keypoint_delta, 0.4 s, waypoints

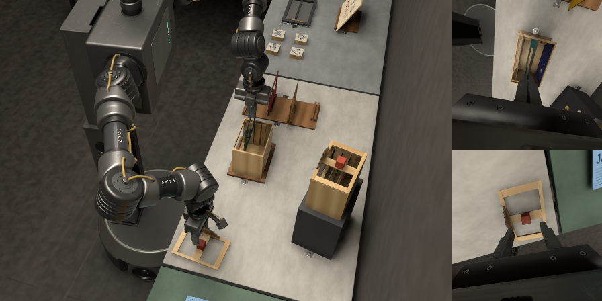R -74 1331 795, -1 100 0, -38 0 -92, 54. L 93 1186 1176, -1 100 0, 96 1 -28, 2. Camera 1428, 0 76 65, 100 0 0

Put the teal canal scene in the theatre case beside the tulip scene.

R500500500 L500565501495500501504500498
